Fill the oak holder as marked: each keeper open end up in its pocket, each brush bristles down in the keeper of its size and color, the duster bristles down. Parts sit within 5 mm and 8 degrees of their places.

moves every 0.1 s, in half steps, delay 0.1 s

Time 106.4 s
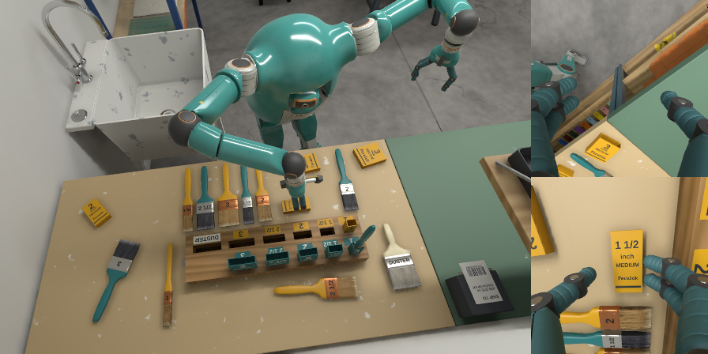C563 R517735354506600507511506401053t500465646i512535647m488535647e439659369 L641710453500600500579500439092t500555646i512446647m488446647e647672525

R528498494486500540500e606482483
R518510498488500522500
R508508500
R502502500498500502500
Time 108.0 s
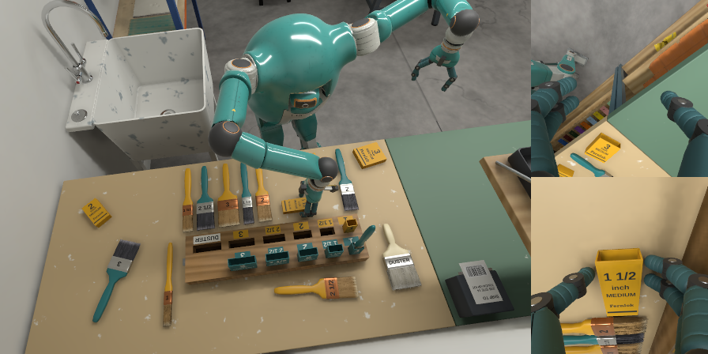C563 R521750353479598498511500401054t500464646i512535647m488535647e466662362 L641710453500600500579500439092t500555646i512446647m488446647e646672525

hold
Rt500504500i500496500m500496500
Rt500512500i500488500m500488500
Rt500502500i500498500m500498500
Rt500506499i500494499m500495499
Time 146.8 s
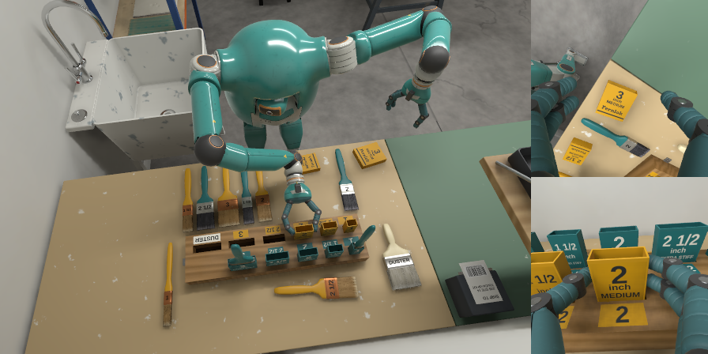C563 R517733324510519402401501490055t500463645i512536647m488535646e451681367 L609710416500600500561500421092t500555646i512446647m488446647e632672484

R500496502t500497500i500503500m500503500
R498486510m500503500
R498476520t500498500i500502500
R496462534
R496454544t500496500i500504500m500504500
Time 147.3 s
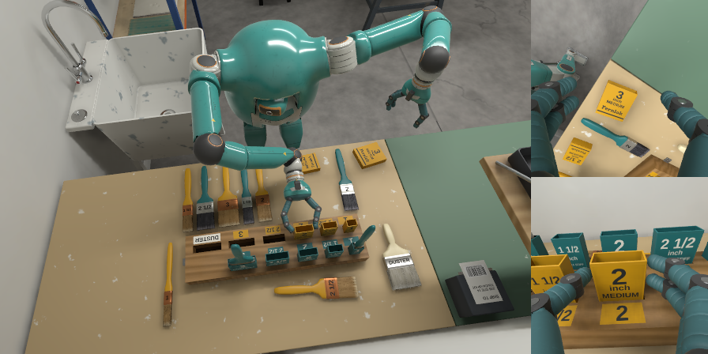C563 R517730326510519402401501490060t500461645i512538647m488538646e450679367 L609710416500600500561500421092t500555646i512446647m488446647e632672484

R496460550504500496500t500491500i500509499m500509500
R496474552512500490500
R500480558534504472500i500506500m500506500
R502482564556508454500
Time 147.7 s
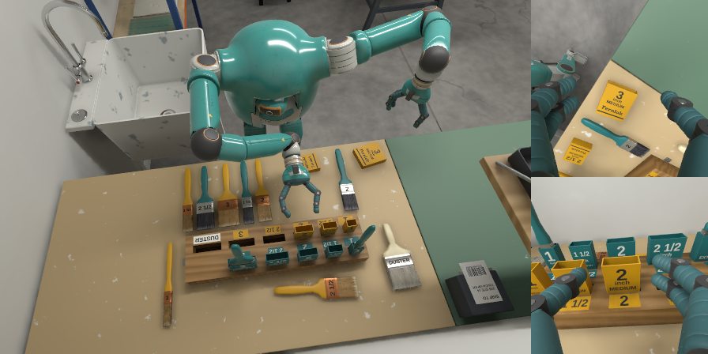C563 R516723336511522403401504490075t500453645i512545646m488545646e449674367 L609710416500600500561500421092t500555646i512446647m488446647e632672484

R502488566570514446500
R504494568576522446500
R506500572580530448500e468524498
R506504578580536454500
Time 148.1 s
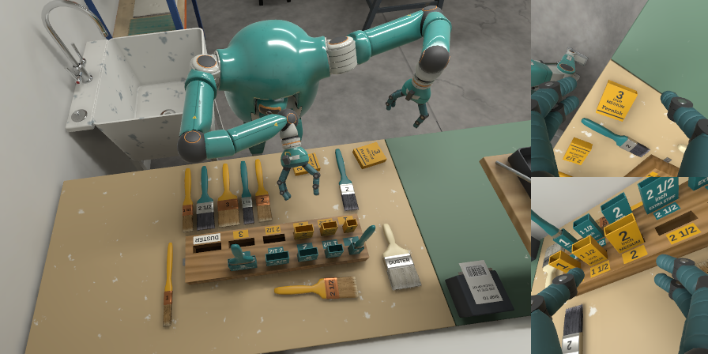C563 R517721351517560422409541512079t500452645i512548647m488547646e439677366 L609710416500600500561500421092t500555646i512446647m488446647e632672484

R506508580578544462500
R506512582578550470500
R506516582578554478500
R506520580576558484500
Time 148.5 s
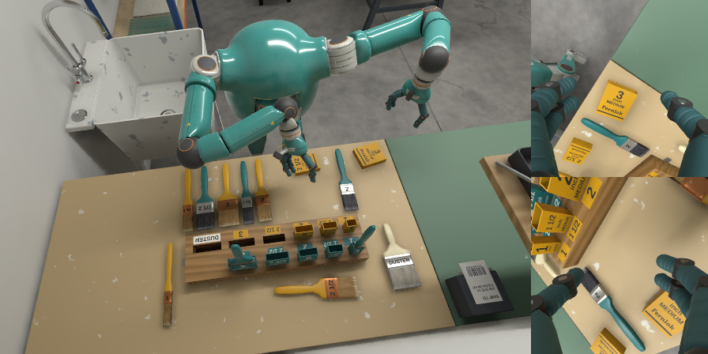C563 R518723370521590461436543564079t500452645i512548647m488548646e438684366 L609710416500600500561500421092t500555646i512446647m488446647e632672484

R508526576568556492500
R508534568556552496500
R506542546532534500500
R504544528514516500500
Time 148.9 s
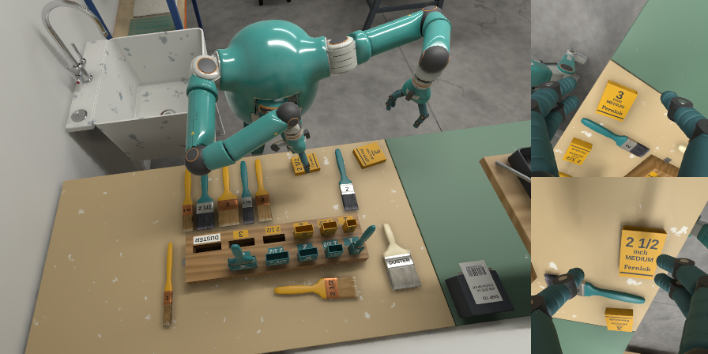C563 R519727385520598497468510594079t500452645i512548647m488548646e440696366 L609710416500600500561500421092t500555646i512446647m488446647e632672484

R502528510
R500510502
hold
hold
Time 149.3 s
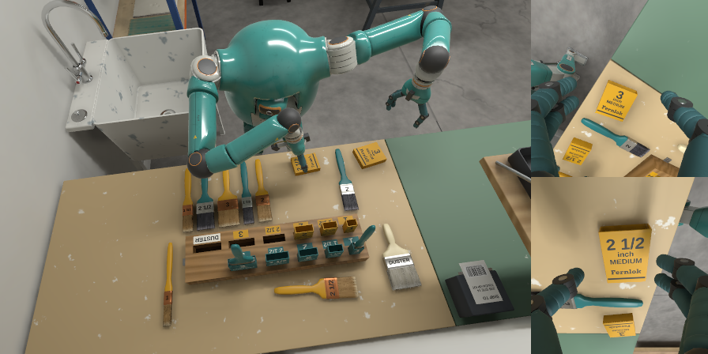C563 R520734391521598505480500598079t500452645i512548647m488548646e440701367 L609710416500600500561500421092t500555646i512446647m488446647e632672484

R498508502
R496516504
R494526508
R492532510
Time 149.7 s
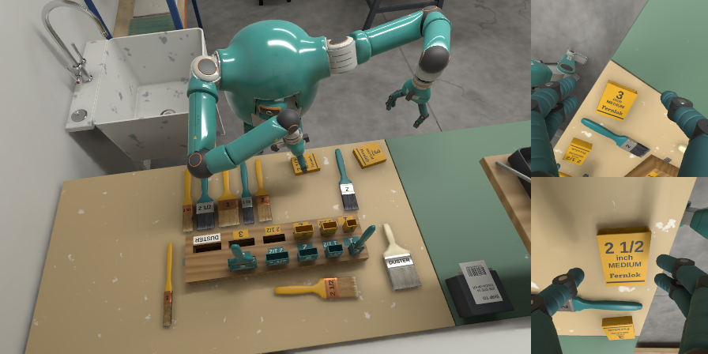C563 R520737392521598504480500598079t500452645i512548647m488548646e440702367 L609710416500600500561500421092t500555646i512446647m488446647e632672484

R494536508
R496536504
R498536502498500502500
R500532500
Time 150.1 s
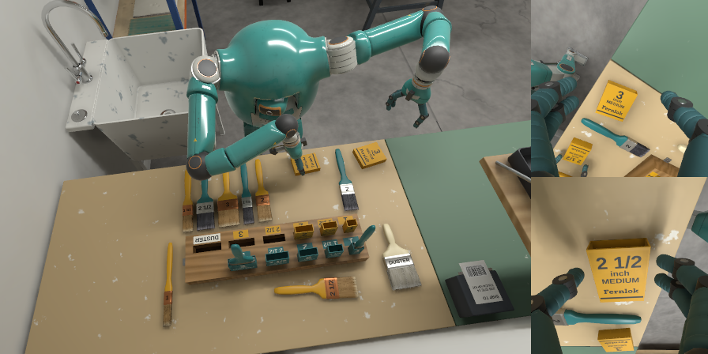C563 R518744393521598504480500598079t500452645i512548647m488548646e438706369 L609710416500600500561500421092t500555646i512446647m488446647e632672484

R500526500
R500520500
R500512500
hold
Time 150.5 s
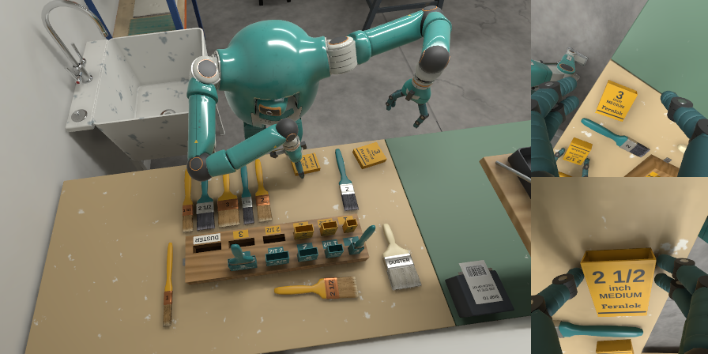C563 R518749393520598504480500598079t500452645i512548646m488548646e437709369 L609710416500600500561500421092t500555646i512446647m488446647e632672484

Rt500510500i500491500m500491500
Rt500503500i500499500m500499500
Rt500505500i500495500m500496500
Rt500505500i500493500m500496500
